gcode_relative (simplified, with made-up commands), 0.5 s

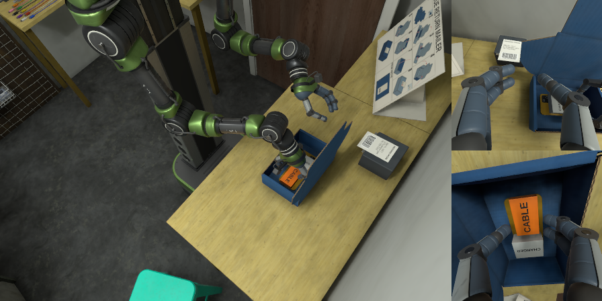R 545 -65 884, 0 4 -100, -100 4 0, 52, tips 0 -34 145, 12 34 147, -12 34 147. L 546 131 1011, 86 -4 -51, -1 -100 6, 36, tips 0 26 146, 12 -27 147, -12 -27 147. Base. Camera 798 -505 1913, -42 30 -86, 75 64 -14

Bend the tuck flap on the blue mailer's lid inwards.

T1 G91 G1 X-4.0 Y-3.6 Z30.7 A30.1 B8.3 C-25.7 S82.7
T1 M100 (thumb) 0.0 -10.4 0.0
T1 M100 (index) 0.0 9.9 0.0
T1 M100 (middle) 0.0 9.9 0.0
T2 G91 G1 X29.3 Y-26.1 Z-102.1 A-1.2 B6.8 C-0.5 S13.2
T2 M100 (thumb) 0.0 -7.9 -1.7
T2 M100 (index) 0.0 9.4 -1.7
T2 M100 (middle) 0.0 9.2 -1.7
